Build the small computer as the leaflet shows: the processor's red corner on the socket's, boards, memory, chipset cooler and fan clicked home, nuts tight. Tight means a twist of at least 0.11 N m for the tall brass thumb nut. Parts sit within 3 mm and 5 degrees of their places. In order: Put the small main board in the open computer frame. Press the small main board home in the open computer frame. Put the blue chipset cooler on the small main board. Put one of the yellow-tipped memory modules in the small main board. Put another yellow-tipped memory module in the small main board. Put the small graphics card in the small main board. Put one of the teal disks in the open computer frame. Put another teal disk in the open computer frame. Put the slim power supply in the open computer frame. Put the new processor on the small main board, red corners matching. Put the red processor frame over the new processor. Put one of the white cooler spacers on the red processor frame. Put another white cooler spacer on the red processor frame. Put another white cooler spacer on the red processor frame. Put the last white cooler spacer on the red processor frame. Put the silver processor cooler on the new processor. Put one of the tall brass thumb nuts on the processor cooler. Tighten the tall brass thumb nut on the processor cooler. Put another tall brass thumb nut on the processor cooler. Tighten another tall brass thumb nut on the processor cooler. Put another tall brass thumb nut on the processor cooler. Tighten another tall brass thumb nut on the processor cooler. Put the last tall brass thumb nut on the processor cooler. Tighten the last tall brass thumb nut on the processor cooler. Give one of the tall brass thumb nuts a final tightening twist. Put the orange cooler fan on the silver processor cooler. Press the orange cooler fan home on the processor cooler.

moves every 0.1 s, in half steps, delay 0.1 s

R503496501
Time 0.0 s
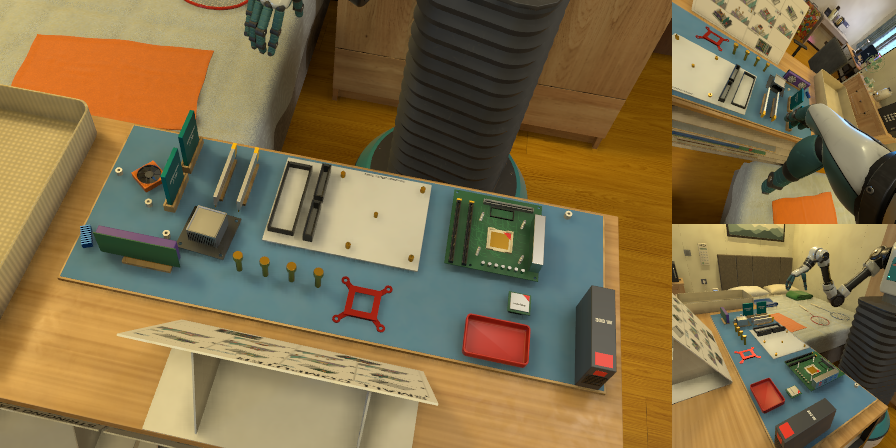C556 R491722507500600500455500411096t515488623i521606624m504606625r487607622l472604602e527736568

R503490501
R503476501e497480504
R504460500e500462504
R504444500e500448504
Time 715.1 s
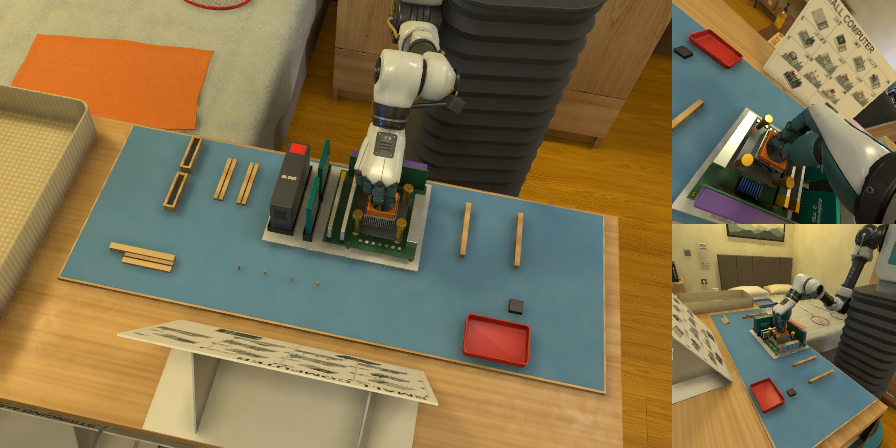C556 R538749433500600498480498402000t516548622i520553626m506546623r490543555l478542551e556732529

R502466499t499506495i502491497m498498499r500501498l500501498
R503472501t498498499i500498500m499502501r500501498
R503480501t499494501i500502501m501504503r499500500l500499501
R503486501r500499503l501498503
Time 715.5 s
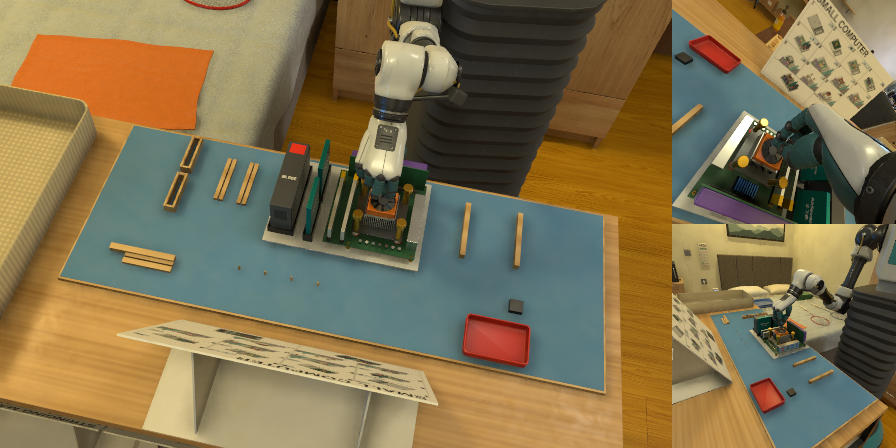C556 R538744433500600498480498402000t515546620i525550626m504546623r490544553l477543548e556732527

Rr500498505l501498504
Rm500503501l501499504
Rr500499503l501499503
hold
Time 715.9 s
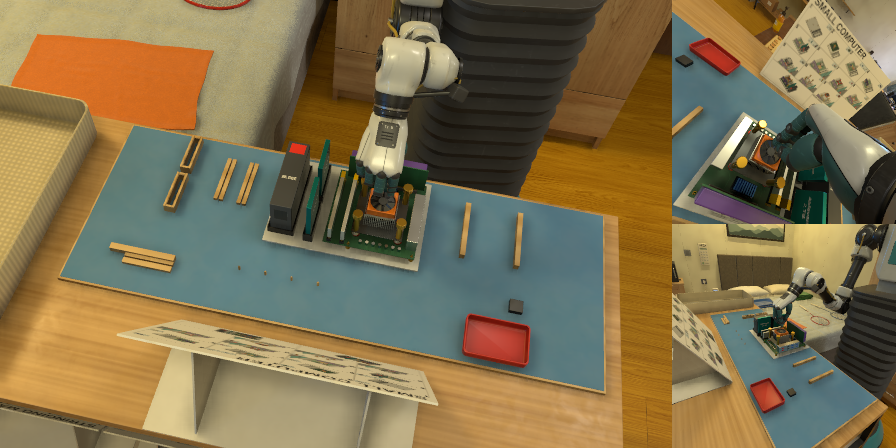C556 R538743432500600498480498402000t515544621i524550626m505547624r490542558l478541553e556732526

Rt499497501r500500501
Rm500503502r500500501
hold
Rt499497500
R501496502i501503501m499501500
R492486514t500494501i503509502m500505501r500500501l500500501
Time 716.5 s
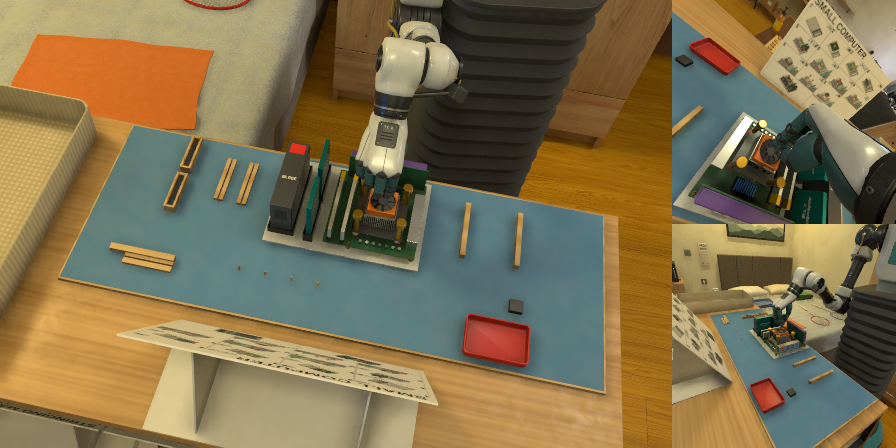C556 R538743432500600498480498402000t514542621i524549625m504550626r490541560l478540554e556732526

R482472535t499478504i504524504m499521504r500500502l501499502
R469456555t500462503i502535503m501536502r500501503l501498503
R459448566t500463500i500536500m501535499r500501503l501499503
R457446567t501477499i499524497m502524497r500500502l500500502
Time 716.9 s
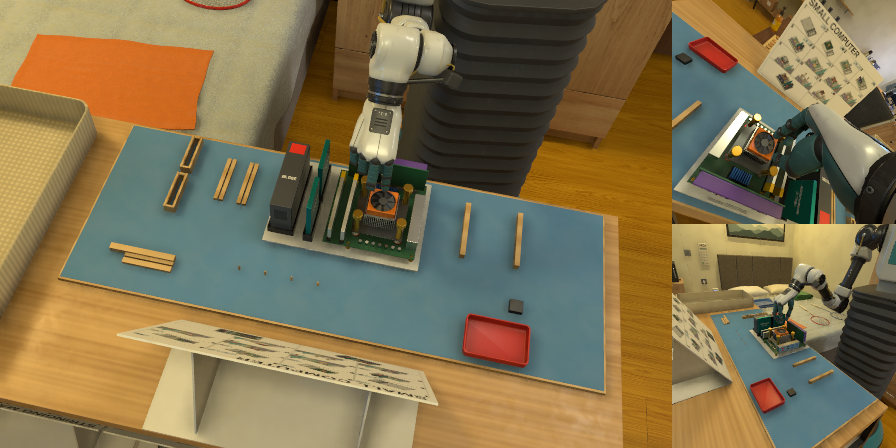C556 R533737440500600497480497402049t514514625i528578630m504577629r490542563l479539557e543731533

R461448565i497513497m501512498l500500502
R469454555t502498500i498505498m501505499r500499501
R477466543t500499500r500499501l500500501
R487478527t500501500
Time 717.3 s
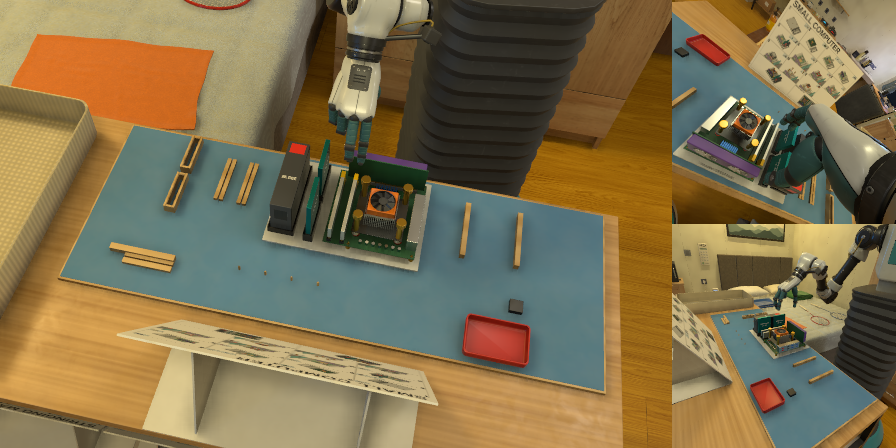C556 R524728453499600497480497402081t515498624i525595626m506595626r490541564l479539559e516722546

R495486515r500499501
R500490504i499499499m500500499
hold
R503498498
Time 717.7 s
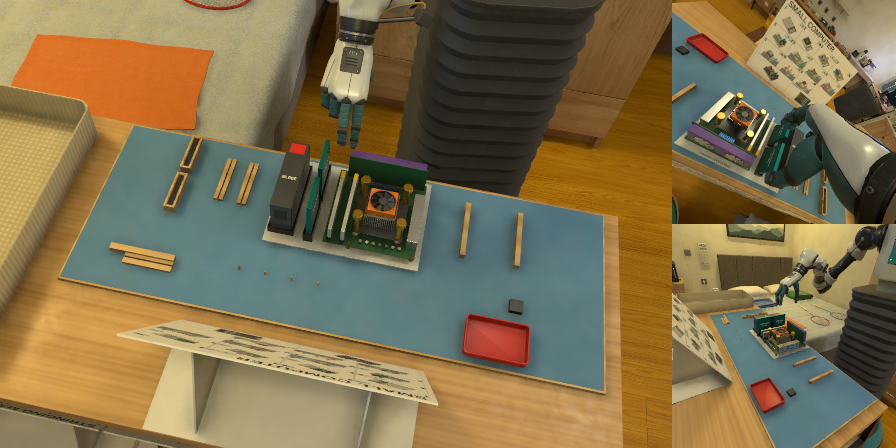C556 R523725456500600498480498402080t515499624i524594625m506595625r490540566l479539559e508715549

hold
hold
hold
hold
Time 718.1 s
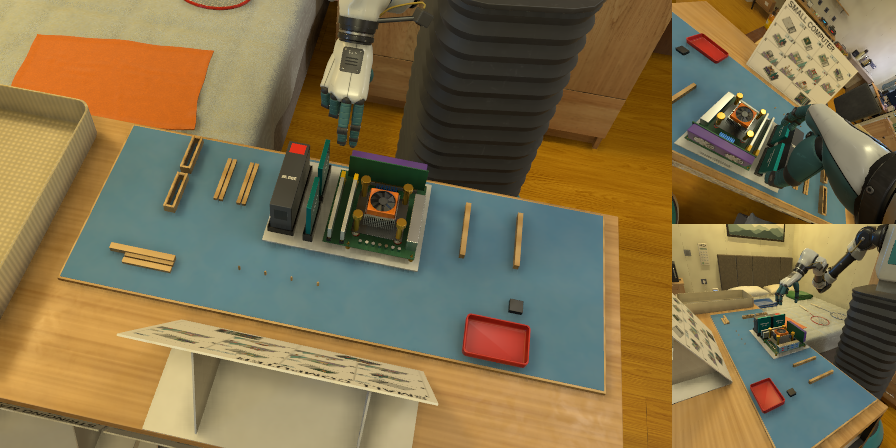C556 R523726456500600498480498402080t515499624i524594625m506595625r490540566l479539559e507715549

hold
R505498497
hold
hold
hold
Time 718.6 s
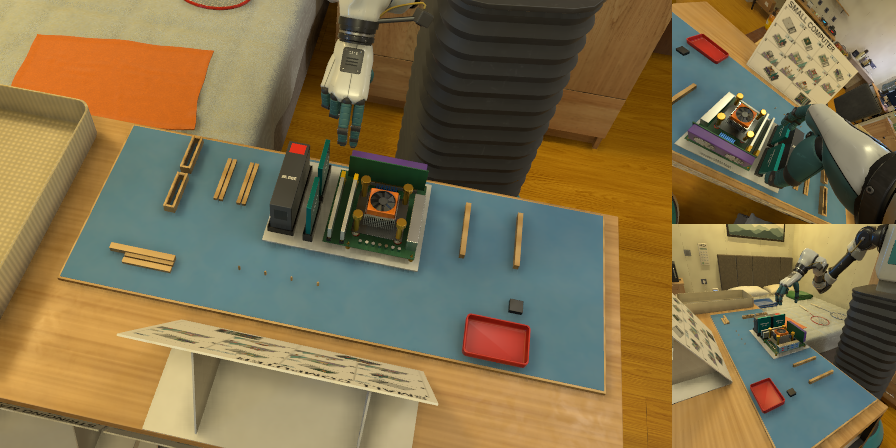C556 R523726456500600498480498402080t515499624i524594625m506595625r490540566l479539559e508715549

hold
R503498498
hold
hold
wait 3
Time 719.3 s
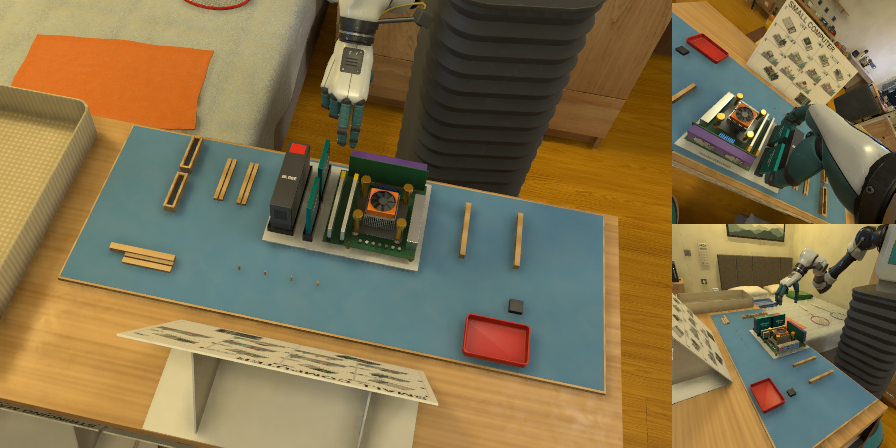C556 R523726456500600498480498402080t515499624i524594625m506595625r490540566l479539559e508716549

hold
hold
hold
hold
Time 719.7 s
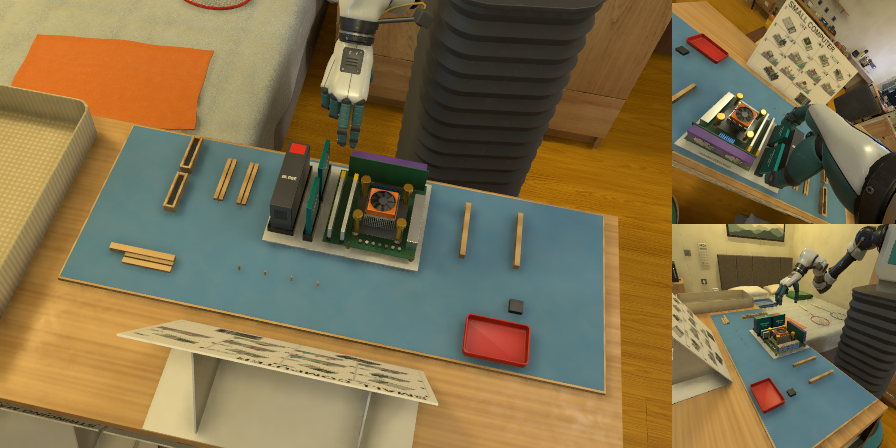C556 R523726456500600498480498402080t515499624i524594625m506595625r490540566l479539559e508716549

done
